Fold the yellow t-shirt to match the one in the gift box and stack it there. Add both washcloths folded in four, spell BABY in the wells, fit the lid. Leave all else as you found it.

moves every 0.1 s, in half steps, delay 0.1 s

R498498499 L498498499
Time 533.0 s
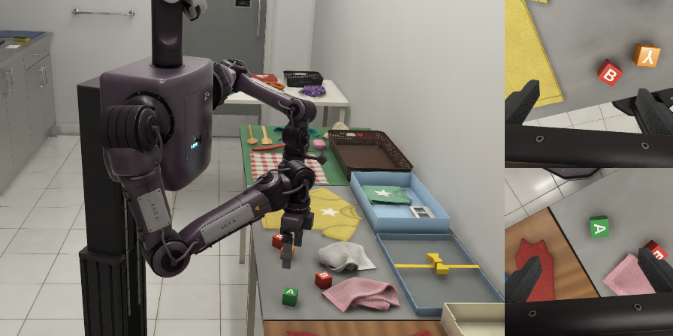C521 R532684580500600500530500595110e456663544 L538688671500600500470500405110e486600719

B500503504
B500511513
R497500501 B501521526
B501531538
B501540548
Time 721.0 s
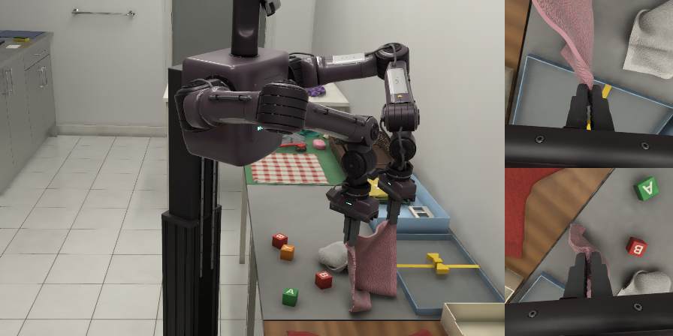C521 R567669575500600499425501566005e515571532 L600669609500600500462500592004e603573678

R498466499500492500500 L488466514500466500500e494476510
R497466501500492500500 L486466514500468500500e494476510
R498466499500490500500e494470508 L486466514500468500500e492472510
R498468499500490500500e495462513 L485468515502466501500e494476510
R498468499500492500500e494468510 L485468515502466501500e492476510
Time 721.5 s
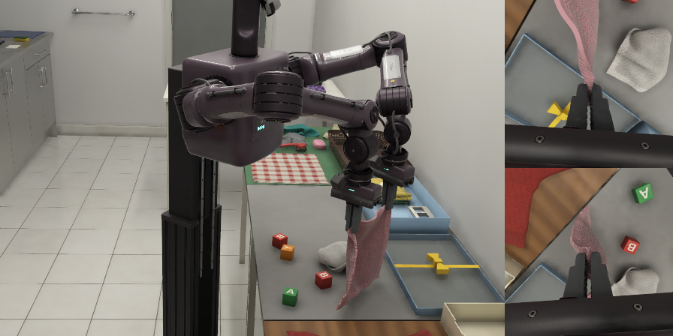C521 R567661575500600499420501560005e513566533 L597661612500600500438500578004e601567682

R498466499500492500500 L486466514500468500500e491474511
R498466499500490500500 L486466514500468500500e490476513
R498468499500490500500 L488468514500468500500e490476513
R498482499 L492480510500480500500e493484506
hold
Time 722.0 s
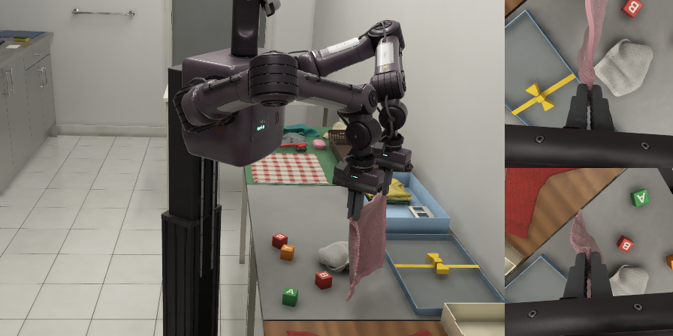C521 R567652575500600499416500554004e510559534 L593653616500600500417500555004e598560686

hold
hold
hold
hold
R495498502 L496498500
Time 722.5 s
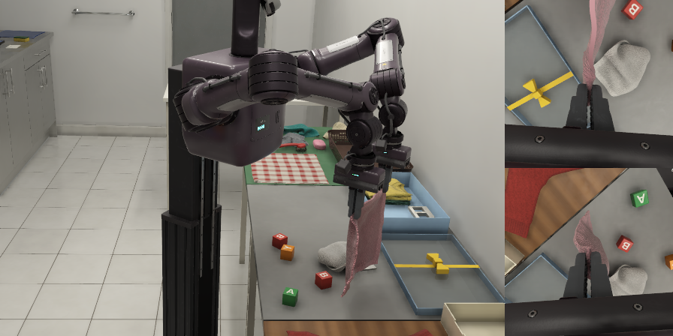C521 R567652575500600499416500554004e510559534 L593652616500600500415500553004e598559686

L494498500
R497498501
hold
R497498501
hold
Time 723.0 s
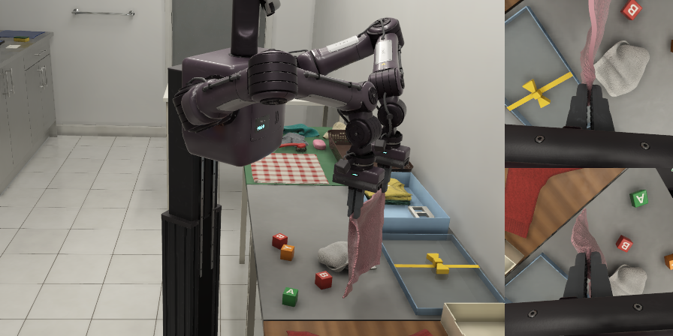C521 R567652575500600499416500554004e510559534 L593652616500600500415500553004e598559686

hold
hold
hold
hold
hold
